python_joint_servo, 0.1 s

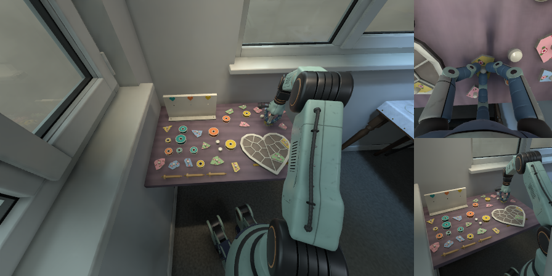R joints 38 45 69 8 58 11, 474 -380 24, 0 0 -100, 61 -79 0, 12, tips 0 -13 146, 12 7 146, -12 7 146. Torso joints 150. Base. Camera 52 184 632, 57 -21 -79, -35 -94 0
arm.servo_j([0.656, 0.777, 1.198, 0.144, 1.008, 0.195])
arm.gripper.move(0.012)
arm.move_thumb(0.000, -0.013, 0.146)
arm.move_index(0.012, 0.007, 0.146)
arm.move_middle(-0.012, 0.007, 0.146)
torso.move(0.150)
base.move(0.000, 0.000, 0.000)

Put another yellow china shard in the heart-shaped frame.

arm.servo_j([0.656, 0.779, 1.198, 0.145, 1.007, 0.195])
arm.gripper.move(0.007)
arm.move_thumb(0.000, -0.012, 0.145)
arm.move_index(0.010, 0.006, 0.146)
arm.move_middle(-0.010, 0.006, 0.146)
